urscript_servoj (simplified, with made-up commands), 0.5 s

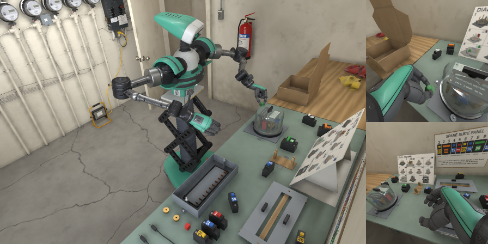R joints 74 109 -77 115 131 -36 10, 420 -370 239, 12 68 -72, 99 -16 1, 37, tips 14 21 125, 21 72 125, 4 72 125, -13 73 122, -28 75 109. L joints 70 52 -83 123 25 -82 129, 503 128 124, 35 -36 -86, -71 -70 0, 3, tips 15 -34 125, 16 -59 125, 7 -45 62, -10 -42 56, -22 -41 51. Torso joints 310. Base. Camera 870 -1192 912, -51 65 -57, 82 56 -9
right: servoj([1.2943, 1.9030, -1.3462, 2.0153, 2.2830, -0.6338, 0.1777])
right: rq_move(158)
right: set_thumb([0.014, 0.021, 0.125])
right: set_index([0.021, 0.072, 0.125])
right: set_middle([0.004, 0.072, 0.125])
right: set_ring([-0.013, 0.073, 0.122])
right: set_little([-0.028, 0.075, 0.109])
left: servoj([1.2236, 0.9119, -1.4483, 2.1519, 0.4449, -1.4330, 2.2597])
left: rq_move(246)
left: set_thumb([0.015, -0.034, 0.125])
left: set_index([0.016, -0.059, 0.125])
left: set_middle([0.007, -0.045, 0.062])
left: set_ring([-0.010, -0.042, 0.056])
left: set_little([-0.022, -0.041, 0.051])
set_torso([0.310])
set_base([0.000, 0.000, 0.0000])

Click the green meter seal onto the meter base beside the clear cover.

right: servoj([1.2941, 1.9050, -1.3432, 2.0188, 2.2806, -0.6340, 0.1818])
right: rq_move(157)
right: set_thumb([0.015, 0.021, 0.125])
right: set_index([0.021, 0.073, 0.126])
right: set_middle([0.004, 0.073, 0.125])
right: set_ring([-0.012, 0.074, 0.122])
left: servoj([1.1554, 0.5846, -1.5204, 2.0738, 0.3277, -1.7447, 2.5048])
left: rq_move(255)
left: set_thumb([0.017, -0.049, 0.120])
left: set_index([0.018, -0.046, 0.120])
left: set_little([-0.021, -0.041, 0.051])
